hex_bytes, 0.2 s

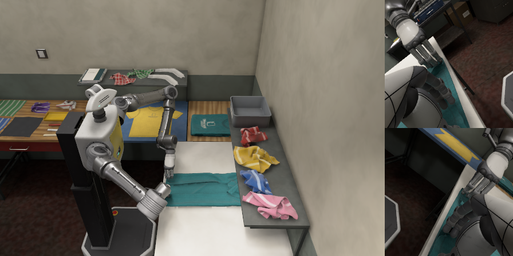R -175 1444 1177, 0 100 0, 1 0 100, 36, tips 14 25 134, 24 77 136, 6 77 135, -11 77 131. L -160 1444 1387, 0 100 -1, 1 1 100, 36, tips 14 -25 134, 25 -77 135, 6 -77 135, -11 -77 132. Base. Camera 1485, 0 61 80, 100 0 0

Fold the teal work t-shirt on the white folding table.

8058027FD800800800A768008008008008008008008008008008008008078047FD7E37EA800A6D800800800800800800800800800800800800800800800
